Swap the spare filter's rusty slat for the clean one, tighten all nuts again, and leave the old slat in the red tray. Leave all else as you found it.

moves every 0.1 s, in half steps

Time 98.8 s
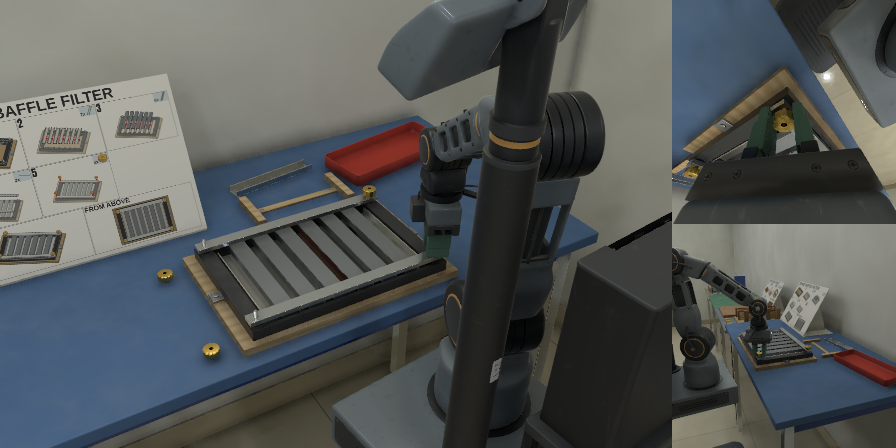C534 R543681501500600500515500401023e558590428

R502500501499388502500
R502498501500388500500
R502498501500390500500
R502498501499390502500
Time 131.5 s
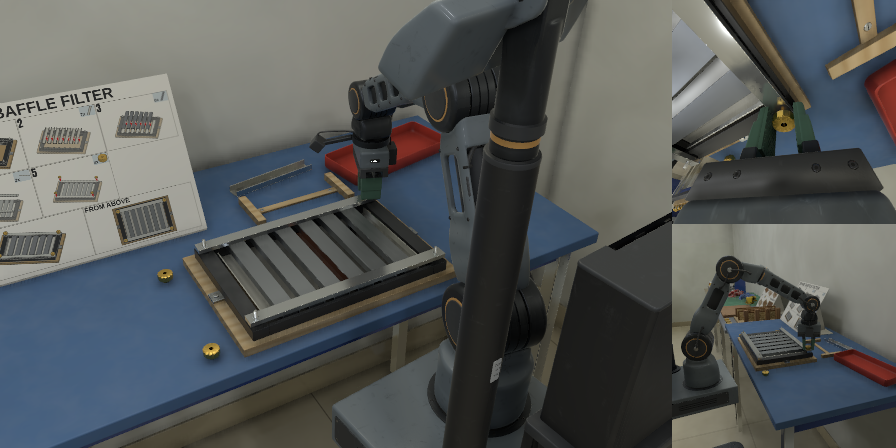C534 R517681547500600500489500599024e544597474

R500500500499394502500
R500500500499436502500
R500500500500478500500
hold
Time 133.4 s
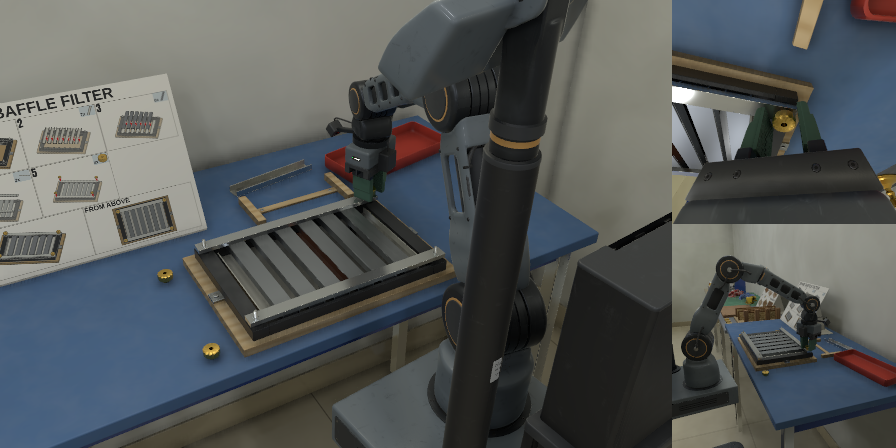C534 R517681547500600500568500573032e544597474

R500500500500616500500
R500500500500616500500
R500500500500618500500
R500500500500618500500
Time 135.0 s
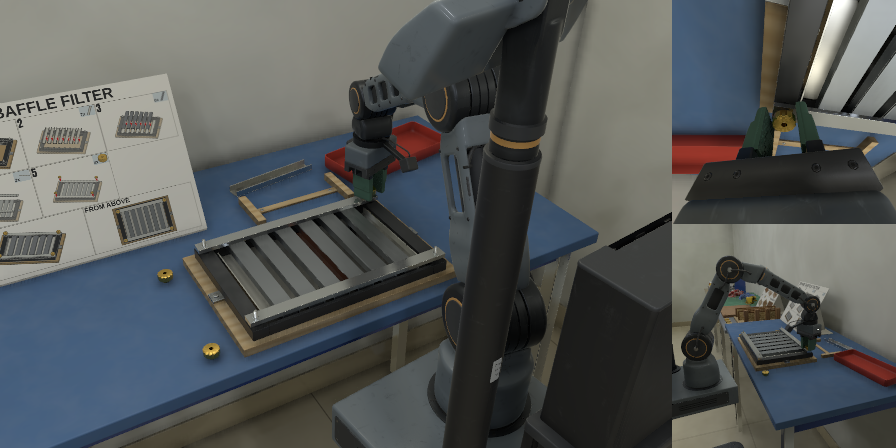C534 R517681547500600500436500423025e544597474

hold
hold
R500500500500474500500
R500500500500430500500
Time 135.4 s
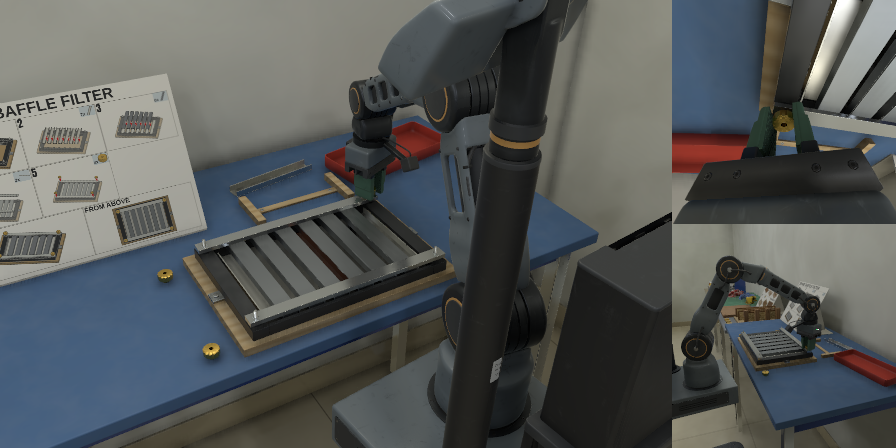C534 R517681547500600500438500421023e544597474

R500500500500400500500
R500500500499390502500
R500500500499388502500
R500500500499388502500
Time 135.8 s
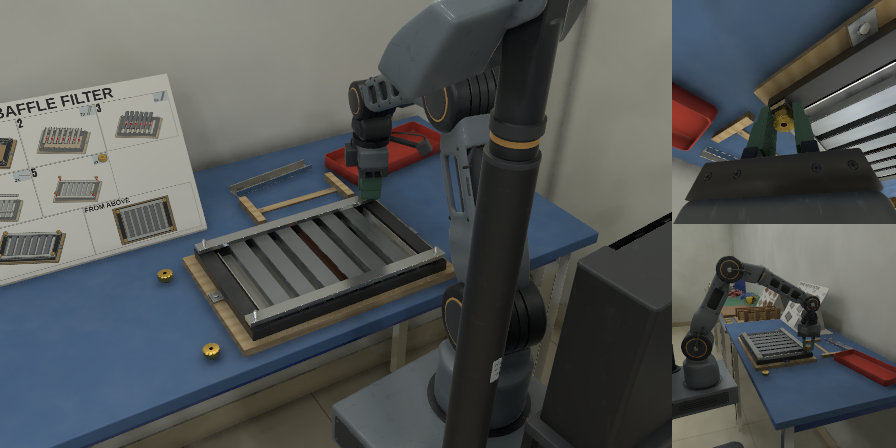C534 R517681547500600500519500402023e544597474

R500500500499390502500
R500500500499388502500
R500500500498388501500
R500500500498388501500
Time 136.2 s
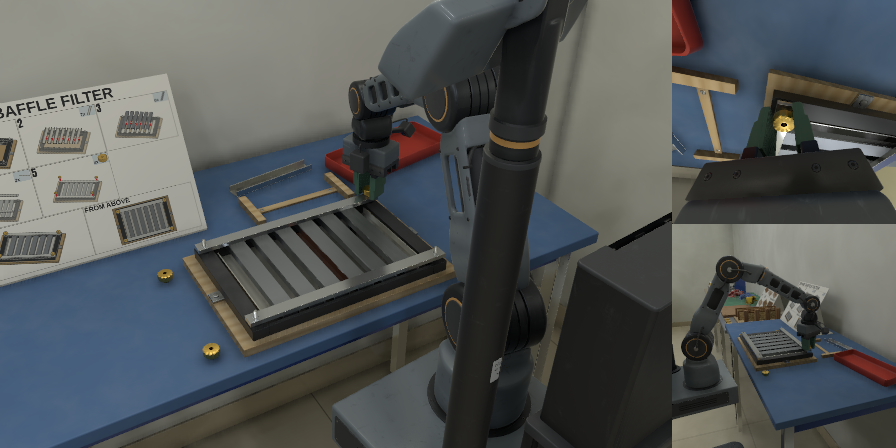C534 R517681548500600500586500449023e544597474

R500500500499388502500
R500500500500388500500
R500500500500390500500
R500500500499390502500
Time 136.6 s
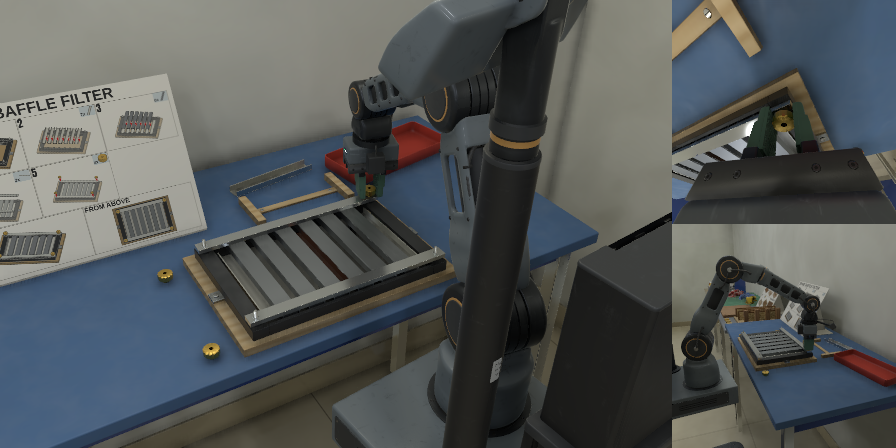C534 R517681548500600501595500530023e544597474

R500500500498388501500
R500500500498388501500
R500500500499388502500
R500500500499388502500
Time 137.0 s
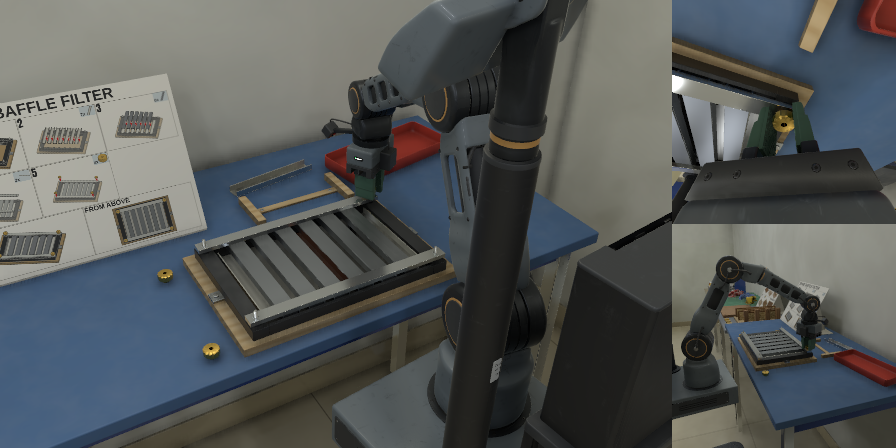C534 R516681547500600500541500591023e544597474

R500500500499388502500
R502500501499390502500
R502500501498390501500
R502500501498388499500
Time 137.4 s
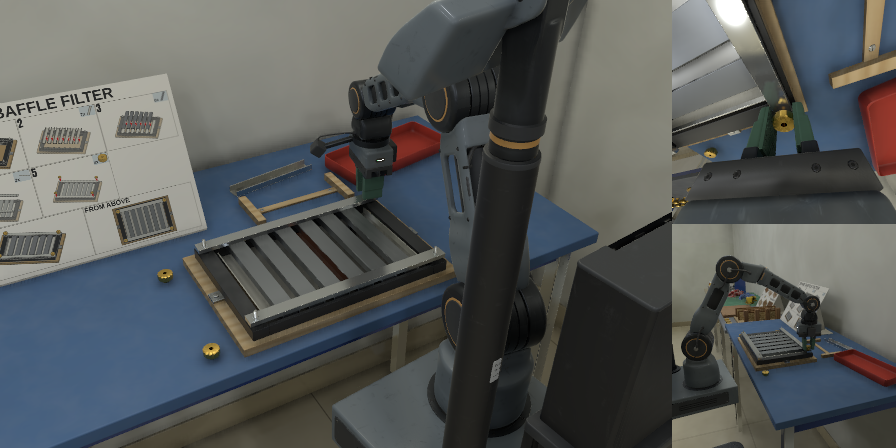C534 R516681547500600500459500591023e544597474

R502500501500388500500
R500500500500388500500
R500500500500388500500
R500500500498388501500
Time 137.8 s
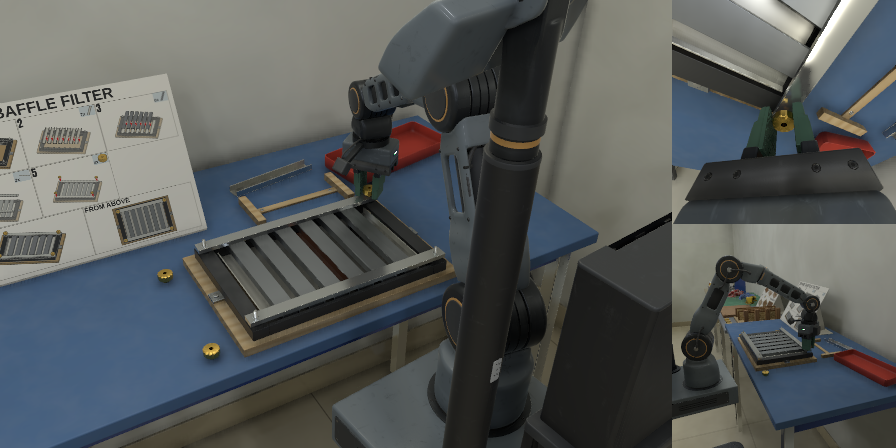C534 R517681547500600501404500529023e544597474

R500500500498414501500
R500500500500458500500
hold
hold
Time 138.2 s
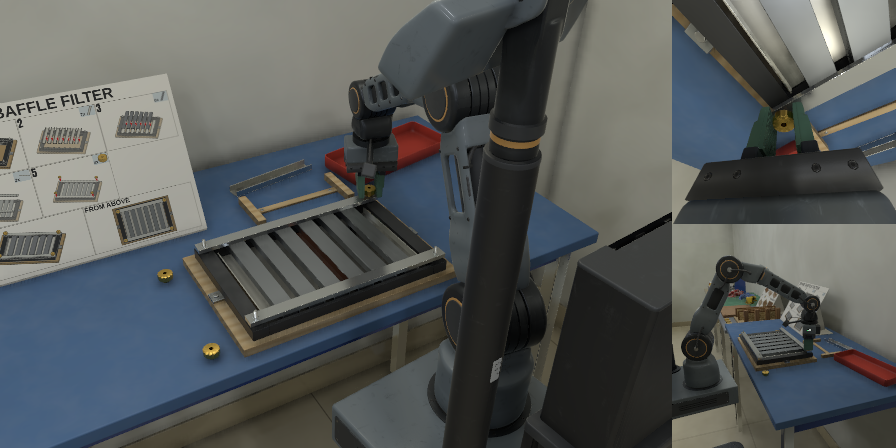C534 R517681547500600500400500490023e544597474

R500500500500500500510
hold
hold
hold
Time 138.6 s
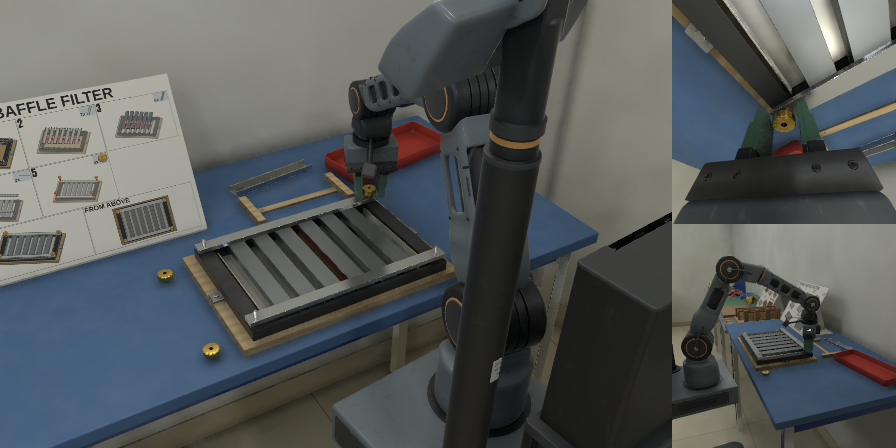C534 R517681547500600500401500490033e544597474

hold
hold
R502500501500508500500
R502500501500548500500
R500500500500590500500
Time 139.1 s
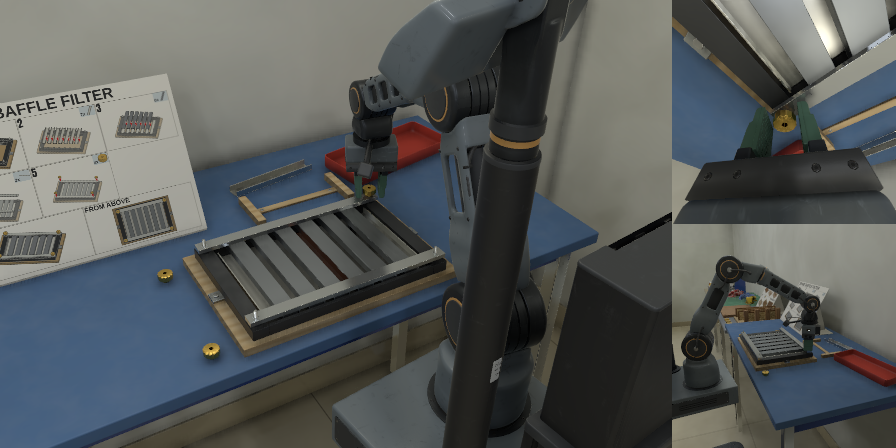C534 R517681547500600500400500497033e544597474

R500500500500608500500
R500500500501610498500
R500500500501612498500
R498500499500612500500
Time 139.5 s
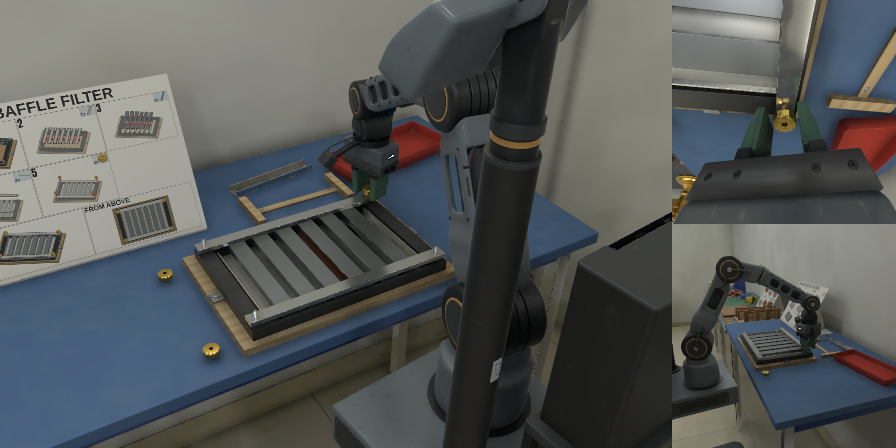C534 R517681547500600500437500577033e544597474

R500500500500612500500
R500500500500612500500
R500500500501610498500
R500500500501610498500
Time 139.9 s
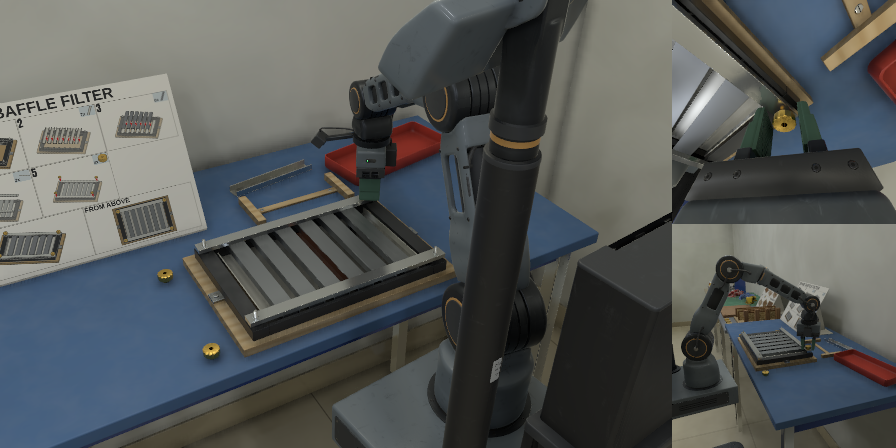C534 R517681547500600500516500599033e544597474

R499500502500612500500
R500500500500612500500
R500500500500612500500
R500500500500610500500
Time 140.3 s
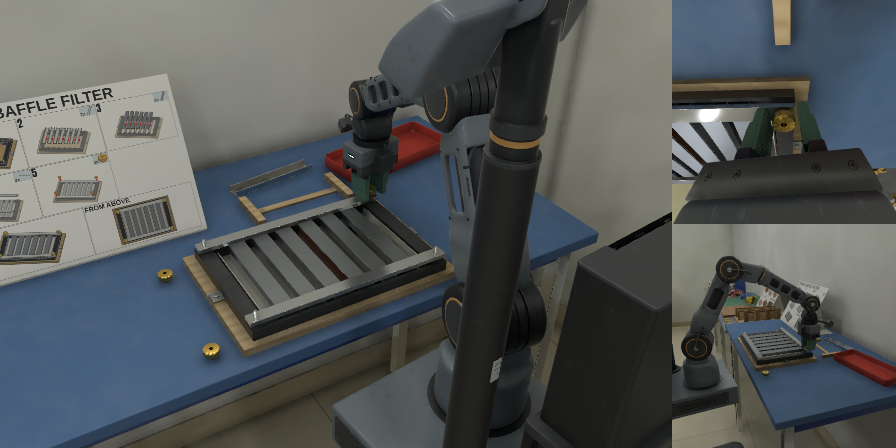C534 R517681547500600500585500553033e544597474

R500500500500610500500
R500500500501612498500
R500498500501612498500
R500500500500612500500
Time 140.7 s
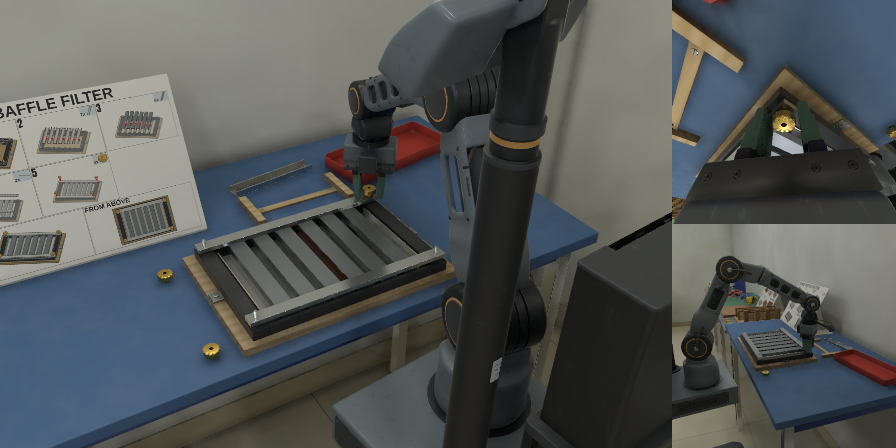C534 R517681547500600500596500472033e544597474

R500500500500612500500
R500500500500612500500
R500500500500610500500
R500500500500610500500
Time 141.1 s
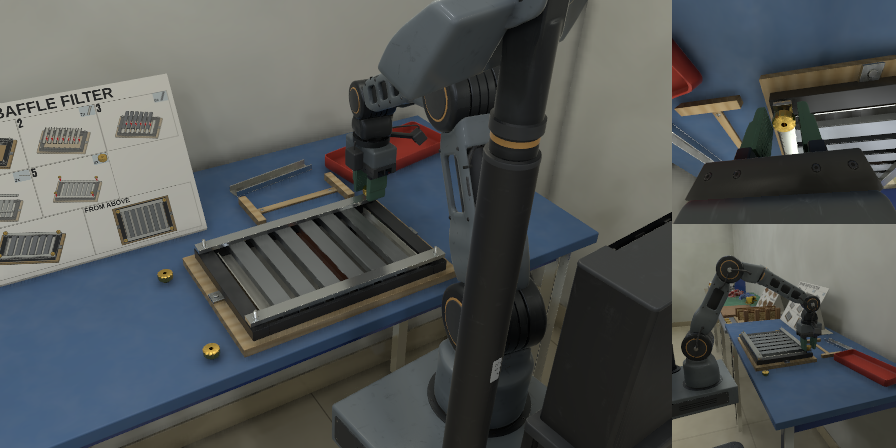C534 R517681547500600500543500410033e544597474

R500500500501612498500
R500500500501612498500
R500500500500612500500
R500500500500604500467
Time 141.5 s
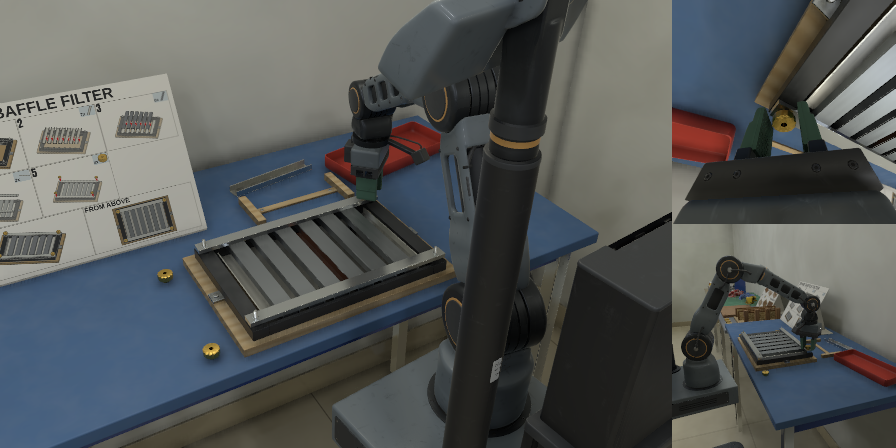C534 R517681547500600500471500404033e544597474

R500500500500564500500
R500500500500522500500
hold
hold
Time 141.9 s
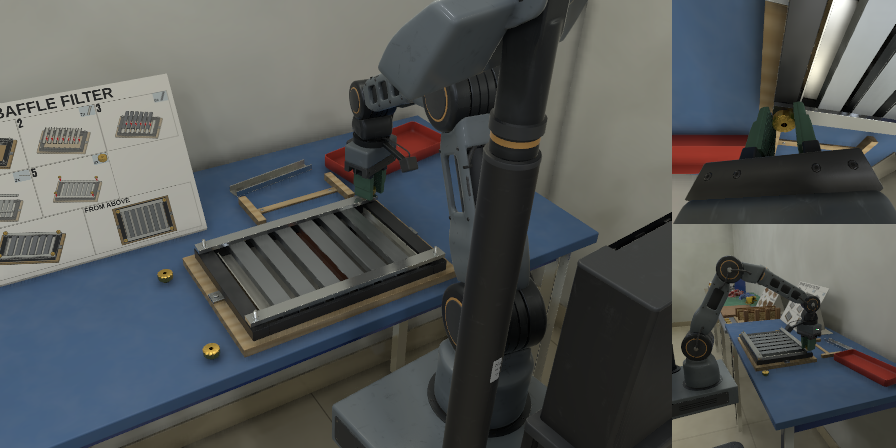C534 R517681547500600500436500423024e544597474

hold
R500500500501492498500
R500500500500452500500
R500500500500410500500
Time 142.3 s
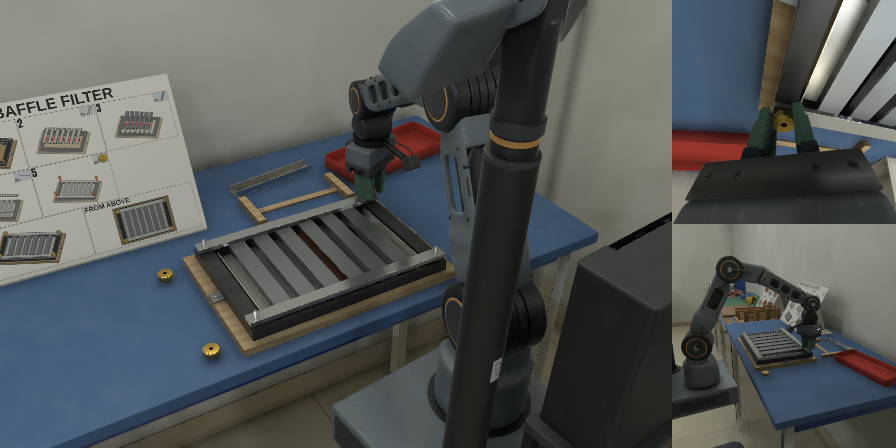C534 R517681547500600500449500414023e544597474

R500500500500392500500
R500500500499390502500
R500500500499390502500
R500500500499388502500
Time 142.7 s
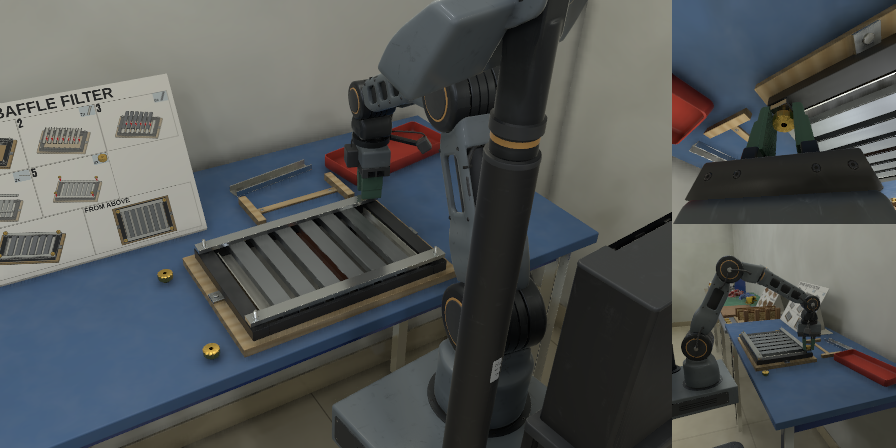C534 R517681547500600500528500404023e544597474

R500500500499388502500
R500500500498388501500
R500500500498388501500
R500500500498388501500
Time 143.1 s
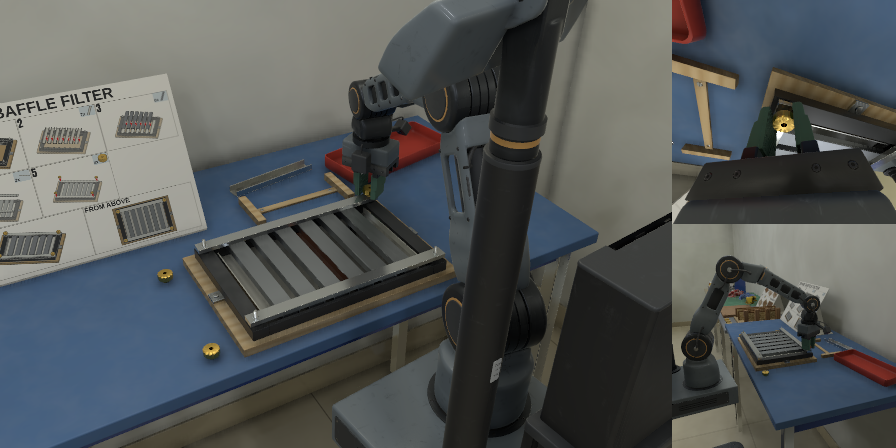C534 R517681547500600500591500458023e544597474

R500500500499390502500
R500500500500390500500
R500500500500388500500
R500500500499388502500
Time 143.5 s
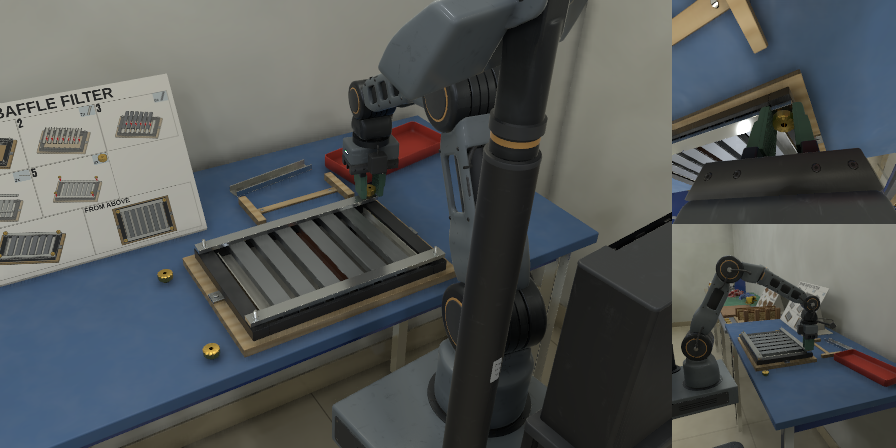C534 R517681547500600501592500540023e544597474

R500500500499388502500
R500500500498388501500
R500500500498388501500
R500500500499388502500
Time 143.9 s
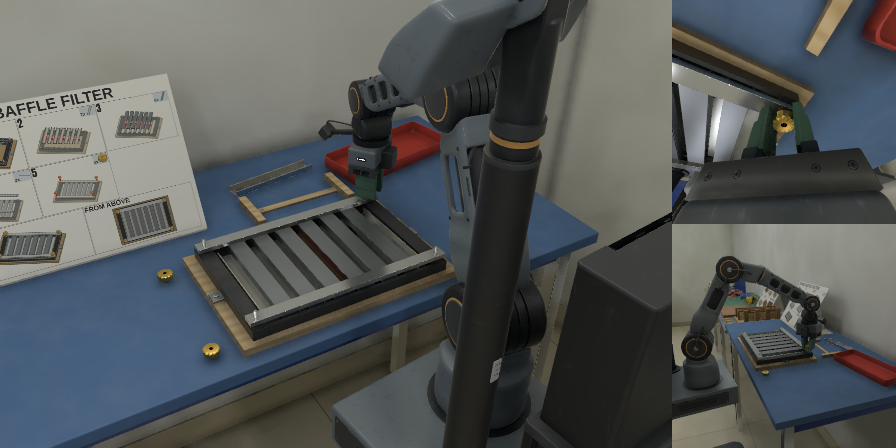C534 R517681547500600500531500595023e544597474

R500500500499388502500
R500500500499390502500
R500500500498390501500
R500500500498388499500
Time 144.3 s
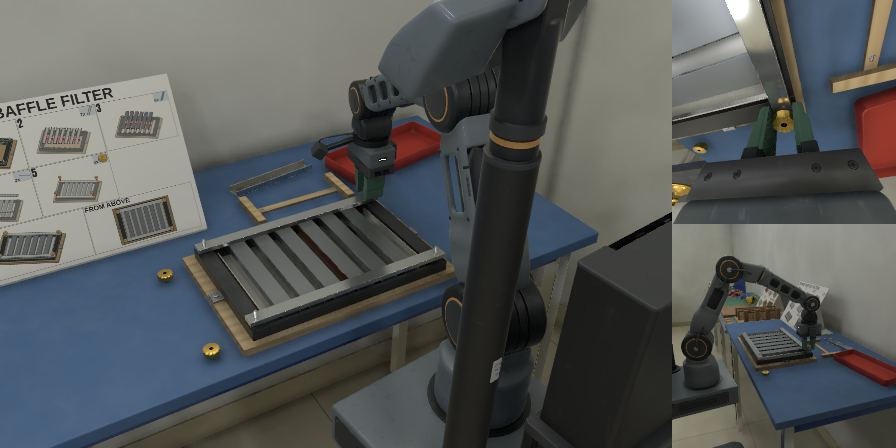C534 R517681547500600501459500591023e544597474

R500500500500388500500
R500500500499388502500
R502500501498388499500
R500500500500396500500
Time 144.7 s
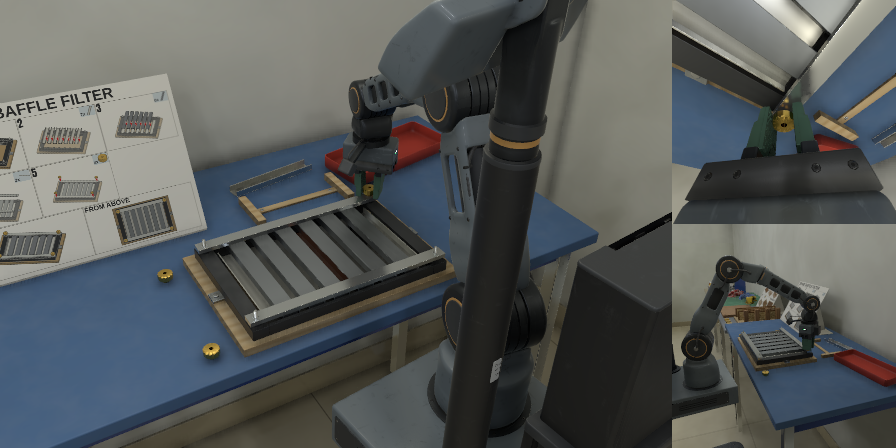C534 R517681547500600500402500519023e544597474

R500500500499436502500
R500500500498478499500
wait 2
R500500500500500500510
hold
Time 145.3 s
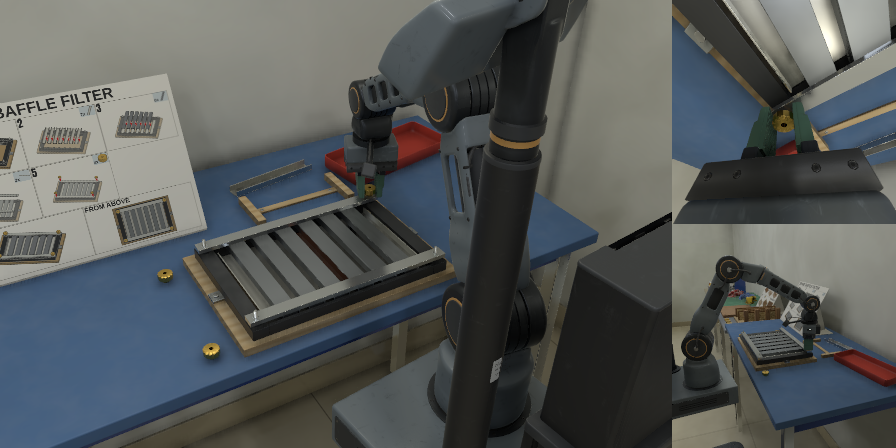C534 R517681547500600501400500490023e544597474

hold
hold
hold
hold
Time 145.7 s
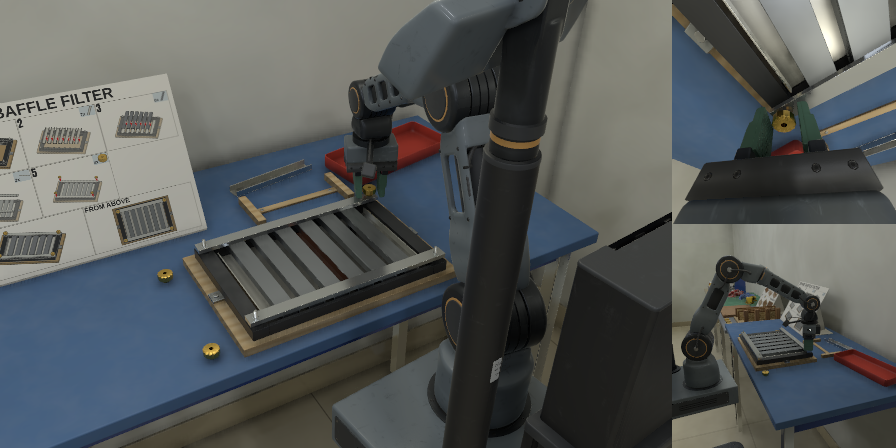C534 R517681547500600500400500490033e544597474

R500500500500508500500
R500500500500546500500
R500498500500588500500
R502498501500608500500
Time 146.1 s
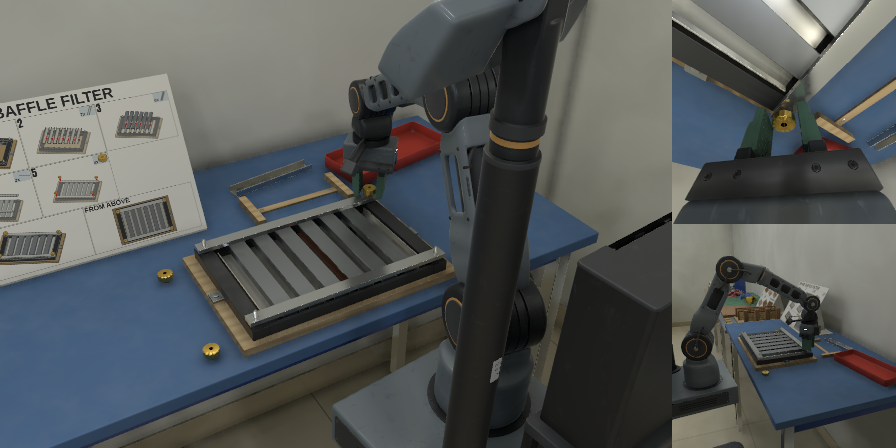C534 R517680547500600500406500534033e544597474

R502500501500612500500
R500500500501612498500
R500500500501612498500
R500500500500612500500
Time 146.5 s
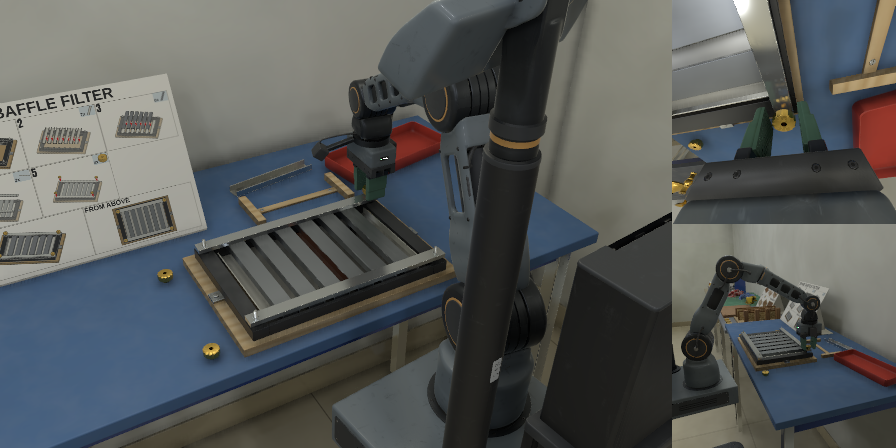C534 R517680547500600500464500593033e544597474

R500500500500610500500
R500500500500610500500
R500500500500612500500
R500500500501612498500
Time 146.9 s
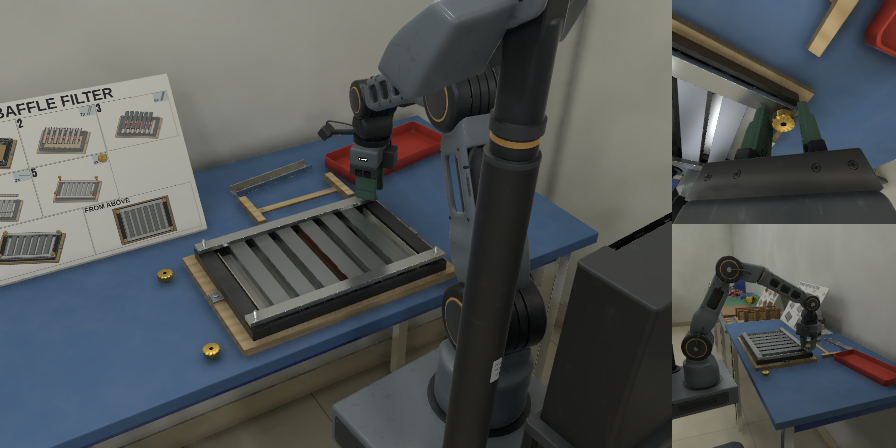C534 R517680547500600500546500589033e544597474

R500500500501612498500
R500500500500612500500
R500500500500612500500
R500500500500610500500
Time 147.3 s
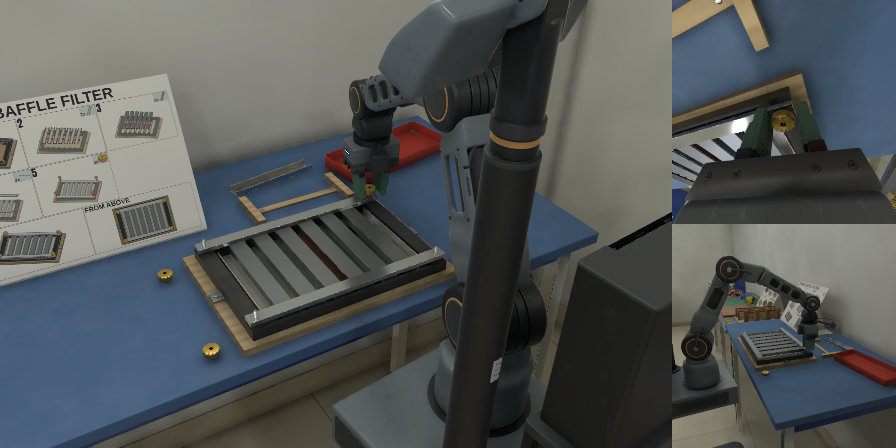C534 R517680547500600500594500534033e544597474

R500500500500610500500
R500500500500612500500
R500500500500612500500
R500500500501612498500
